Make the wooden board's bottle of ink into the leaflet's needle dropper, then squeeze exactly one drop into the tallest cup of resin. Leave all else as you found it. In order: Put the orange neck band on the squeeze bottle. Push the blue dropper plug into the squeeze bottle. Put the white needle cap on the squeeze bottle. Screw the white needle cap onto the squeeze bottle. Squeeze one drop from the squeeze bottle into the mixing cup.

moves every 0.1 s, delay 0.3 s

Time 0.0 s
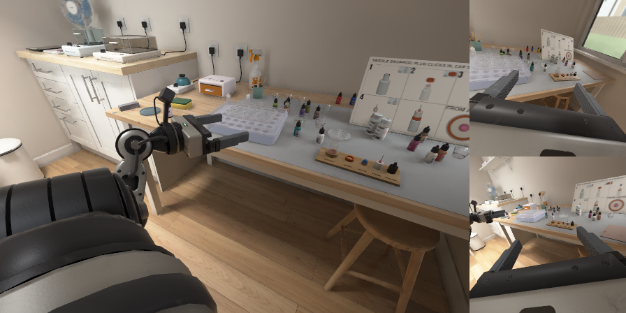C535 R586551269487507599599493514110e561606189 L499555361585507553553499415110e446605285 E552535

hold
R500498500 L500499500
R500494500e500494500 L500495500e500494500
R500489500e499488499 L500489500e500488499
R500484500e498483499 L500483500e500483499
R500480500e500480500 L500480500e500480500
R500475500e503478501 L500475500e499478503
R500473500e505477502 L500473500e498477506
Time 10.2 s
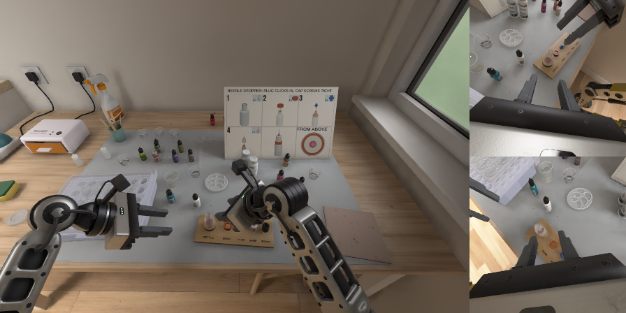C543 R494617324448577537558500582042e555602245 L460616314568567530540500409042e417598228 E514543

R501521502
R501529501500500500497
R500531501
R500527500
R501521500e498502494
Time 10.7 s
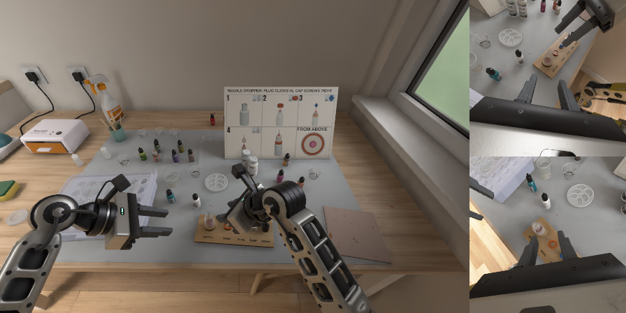C543 R494622325448577537558500582039e556602244 L460615314568567530540500409042e417598228 E514543

R501517500
R500513500
hold
hold
R500500500
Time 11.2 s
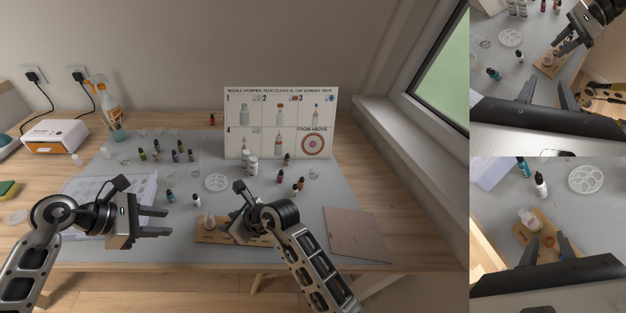C543 R494636325447577537558500582036e556603241 L460615314568567530540500409042e417598228 E514543

R500500500500500500497
hold
R500500500500500500497
hold
R500500500500500500497
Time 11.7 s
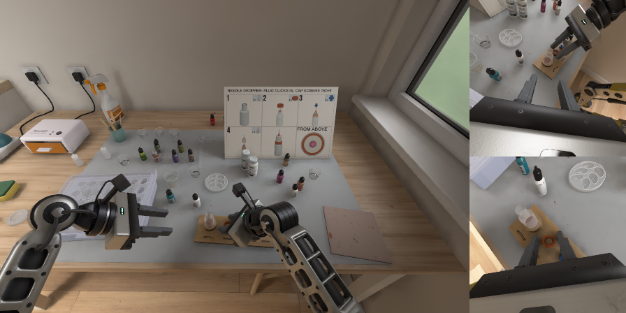C543 R494637325447577537558500582034e556603241 L460615314568567530540500409042e417598228 E514543

hold
R500500500500500500497
hold
R500500500500500500497
hold
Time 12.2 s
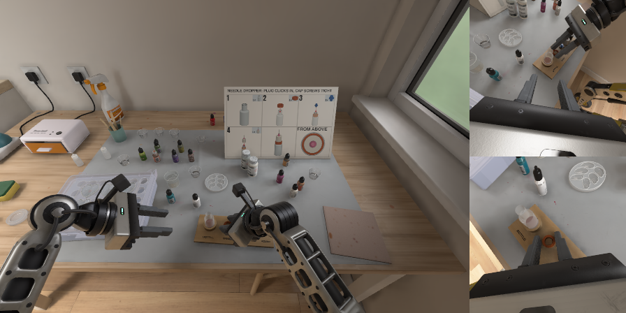C543 R494637325447577537558500582025e556603241 L460615314568567530541500409042e418598228 E514543

R500500500500500500497
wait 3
R500492500
R499482500
R498472501
R495467501
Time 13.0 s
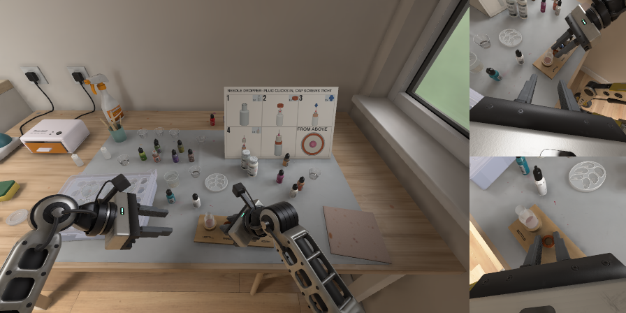C543 R494636325448577537558500582024e556603241 L460615314568567530541500409042e417598228 E514543

R487467501
R479471501e495493519
R475482502e498491520
R476495502e498492516
R483505501e497496508
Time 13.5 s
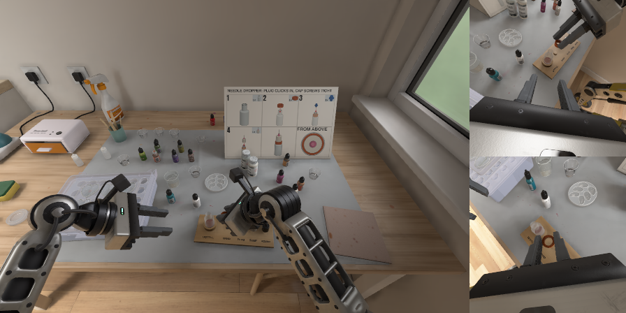C543 R491622325447577537558500582024e554602245 L460615314568567530540500409042e417598228 E514543

R492509500
R498506500
hold
hold
R500503500
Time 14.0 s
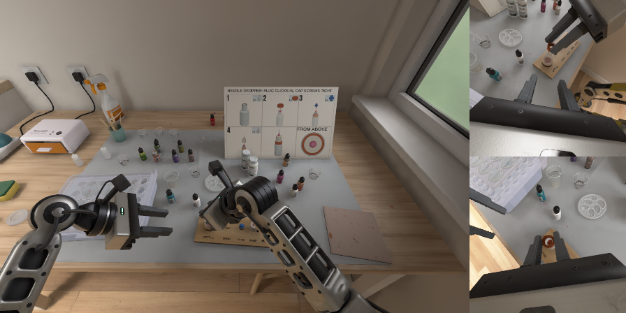C543 R481620326448577537558500582024e553599251 L460615314568567530541500409042e418598228 E514543

R500505500
R500507500
R500508500
R500509500
R501510499
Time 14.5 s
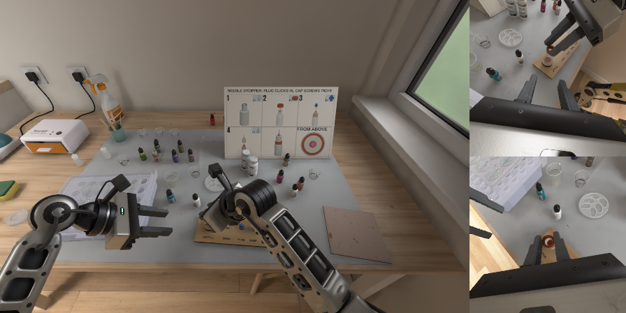C543 R481622326448577537558500582024e553599251 L460615314568567530541500409042e418598228 E514543

R501507499
hold
hold
R500500500500500500510
hold
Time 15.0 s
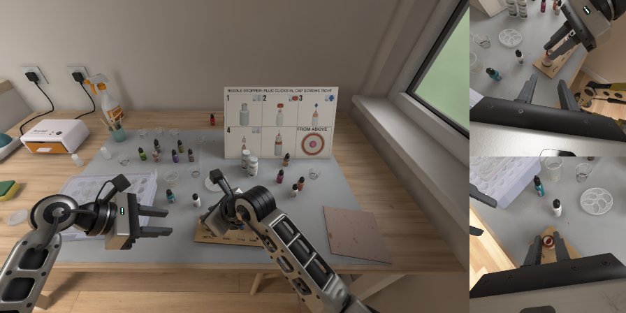C543 R481626326447577537558500582024e554600250 L460615314568567530541500409042e417598228 E514543

hold
hold
R500498501
R500489501
R500481500
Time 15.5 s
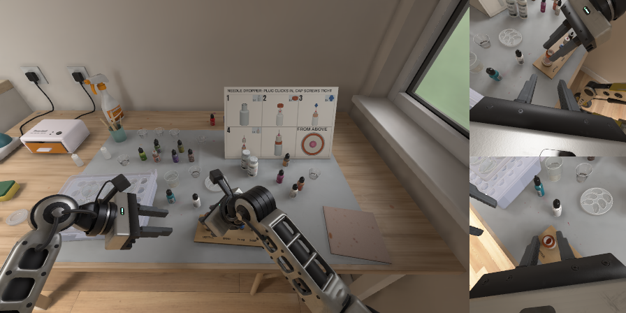C543 R481626326447577537558500582034e554600250 L460615314568567530541500409042e418598228 E514543

R504484499498497496500e506493514
R509491499497495492500e512489521
R515499499495493489500
R517504498494491486497
R518506497494490485500
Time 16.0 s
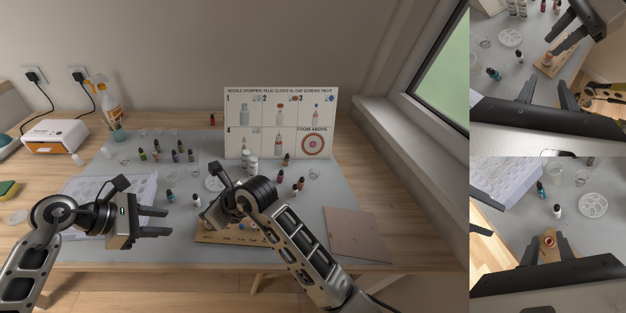C543 R483619326450579534555499583034e555598253 L460615314568567530540500409042e418598228 E514543

R519505497494491485497
R519505498494491486500e506484520
R519505498494491486497e508481521
R520505498494491485500e505482519
R519504498494491486497e503482518
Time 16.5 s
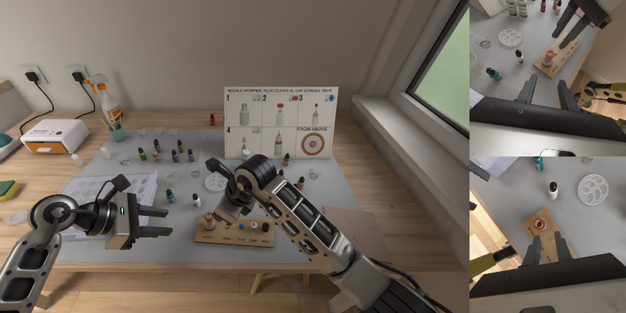C543 R492621324468593518540496591028e558591264 L460615314568567530541500409042e417598228 E514543

R518503498494491487500e503481518
R517503499494492487500e501484515
R513503499496494490500e499488511
R508501499497496493500e500491507
R505500500
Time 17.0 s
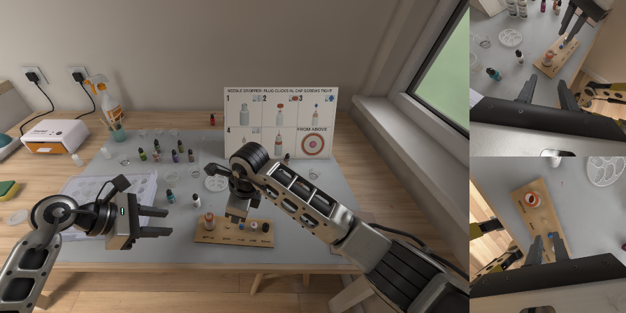C543 R503624323491600504523498597022e562581274 L460616314568567530541500409042e418598228 E514543

R502500500499499499500
hold
hold
R499511500
R499520500
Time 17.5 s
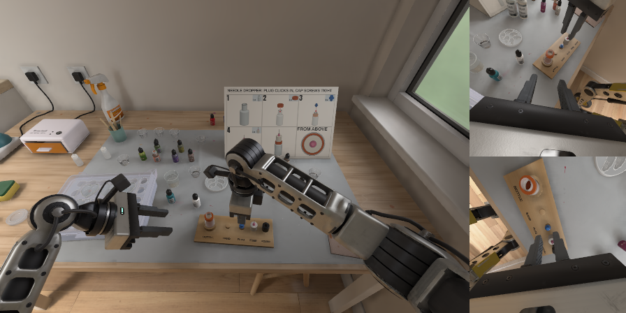C543 R506624323500600500518500598022e561577278 L460615314568567530541500409042e417598228 E514543

R500522500
R500519500
R500515500
R499511500
R500506500
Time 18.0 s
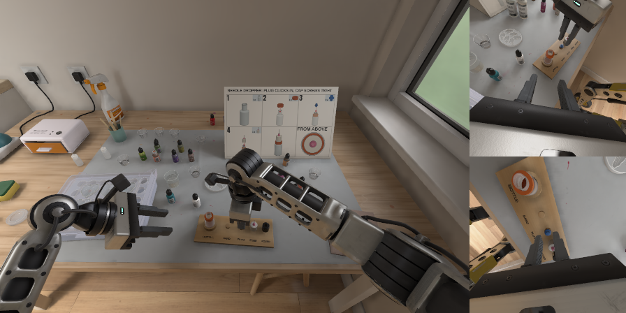C543 R506632323500600500518500598022e561579277 L460615314568567530541500409042e417598228 E514543

R500502500
hold
R500500500501500500494
hold
R500500500500500500494
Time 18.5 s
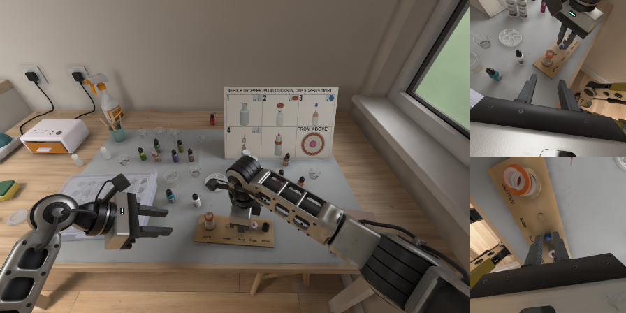C543 R506636323500600500518500598022e560580276 L460615314568567530540500409042e417598228 E514543

hold
R500500500500500500496
hold
R500500500
hold
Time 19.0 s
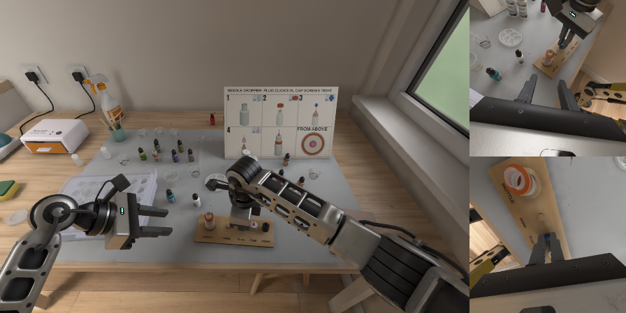C543 R506636323500600500518500598008e560580275 L460615314568567530541500409042e417598228 E514543

R500500500500500500497
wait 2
R499490500
R498478500
R494466501
R488460501
R473467502e482479515
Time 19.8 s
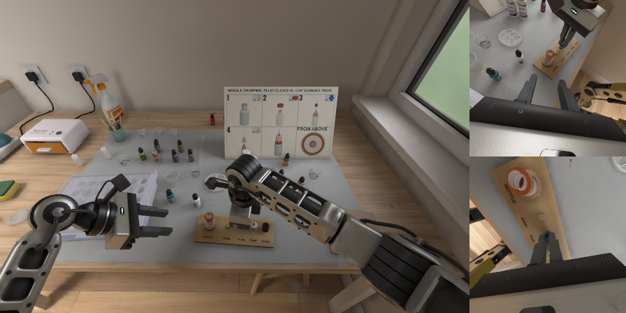C543 R505631323500600501517499598008e561579277 L460615314568567530541500409042e417598228 E514543

R460479503e470475516
R457490504e465477512
R463498503
R476505502
R488508501
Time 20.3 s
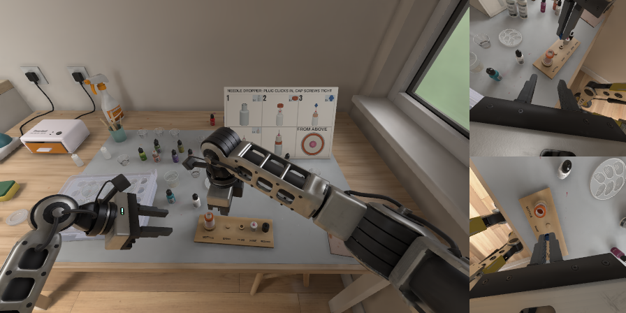C543 R490617324500600500518500598008e549568284 L460615314568567530541500409042e418598228 E514543

R496506500 L500500500
R499502500
hold
hold
R500503500
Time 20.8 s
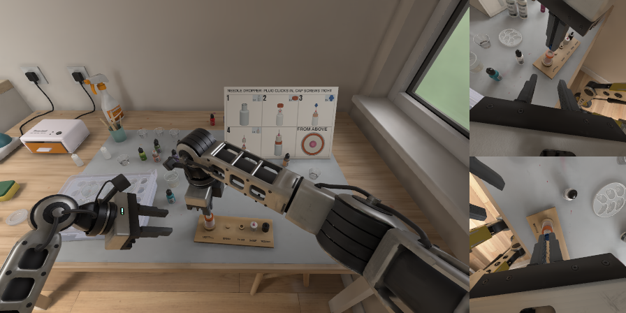C543 R483619325500600500517500598008e542566283 L460615314568567530541500409042e417598228 E514543

R499505500
R499505500
R500505500
R500506500
R500506500
R500507500
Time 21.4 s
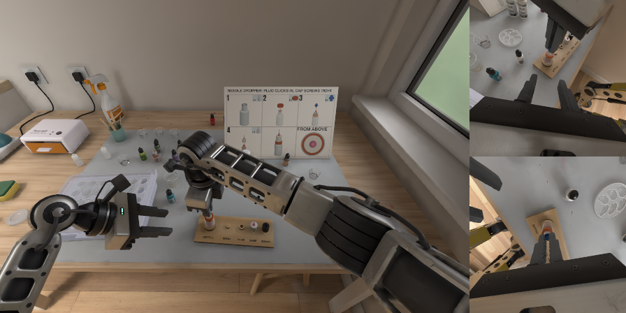C543 R483622325500600500517500598008e541567283 L460615314568567530541500409042e417598228 E514543

R501509500
hold
hold
R501506500
R501503500
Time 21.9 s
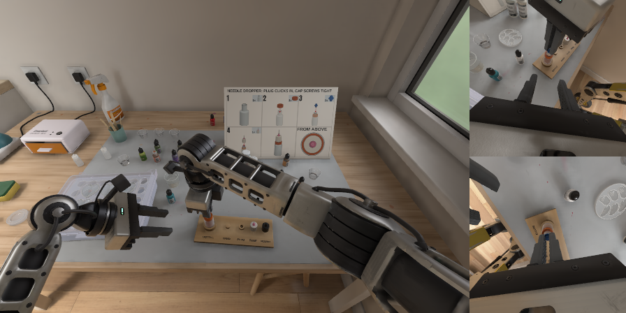C543 R482623325500600501517499599008e541567283 L460615314568567530540500409042e417598229 E514543

R501500500
R501498500
R500497500
hold
hold
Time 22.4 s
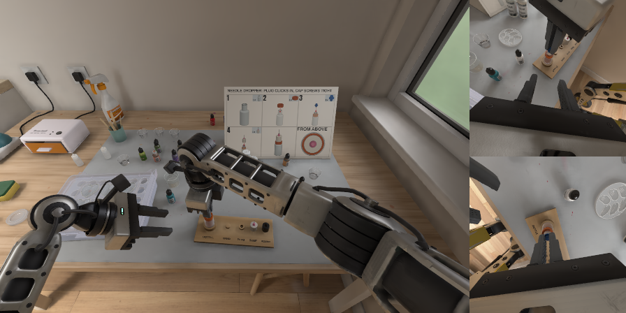C543 R483622325500600500517500598008e541567283 L460615314568567530541500409042e418598228 E514543

hold
R500502500 L503501499501497498500
R500503500500500500521 L506501499502494497500
L509500499503491496500
R500500500 L511501498504488494500
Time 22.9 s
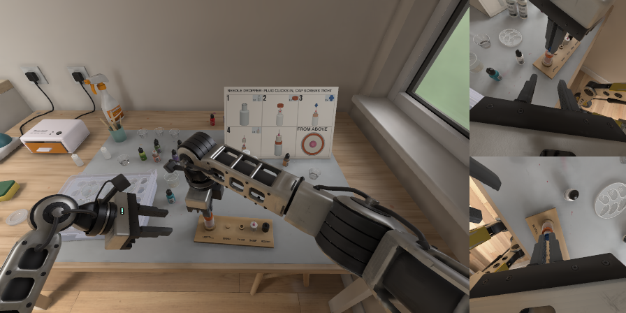C543 R483622325500600500518500598008e542567283 L460615314568566532542500409042e419598227 E514543

R502494500500499500500 L513501498505487493500
R505489499500497500500 L513501498505486493500
R511493499500492500500 L512502499505485493500
R517500499500486500500 L511504500505486493500e528491474
R521504499500483500500 L513510502507490492500e514490480
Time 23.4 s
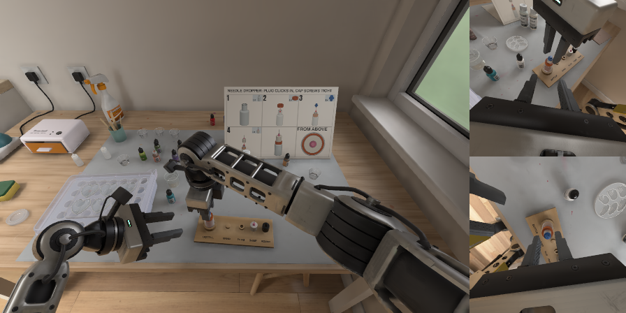C543 R484620325500600500515500599029e543566284 L467616313566556551561501421042e432598214 E514543

R522505498499483500500 L514517504509493491500e501492487
R522505498499483500500 L513524507509496490500e491498497
R523504498500482500500 L511528509509499491500
R523504498500482500500 L507524509508499493500
R523505498500482500500 L505517507506499495500
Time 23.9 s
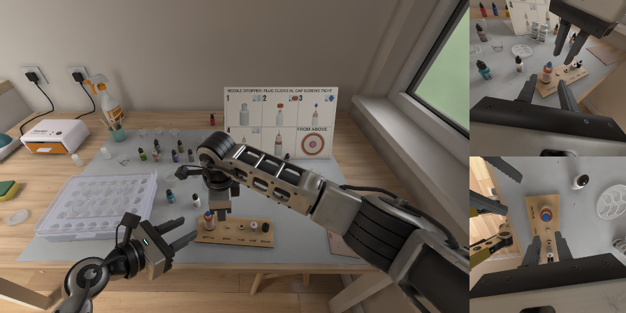C543 R494621324500600500486500599029e554568284 L474623315563537568574500432042e438594206 E514543

R522504498500482500500 L503509503
R522504498499482500500
R521504499499483500500
R520504499500485500500e516502495
R515503499500489500500
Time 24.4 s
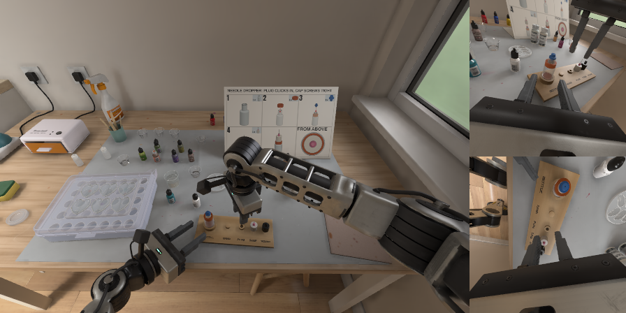C543 R507623323500600500453500588029e567568283 L476631318565526572574500433042e439597209 E514543

R510502499500492500500
R505501499
hold
R500500500
hold
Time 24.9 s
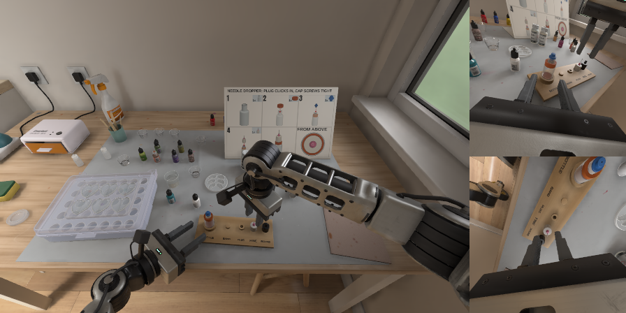C543 R514625322500600500437500578029e573569281 L476631318565526572574500433042e439597209 E514543

R500502500 L501500501
R500510501 L505501505
R501520501500499499500 L510503510
R501523500 L511503512
R500521500500500500500 L510502512
R500516500 L509501510
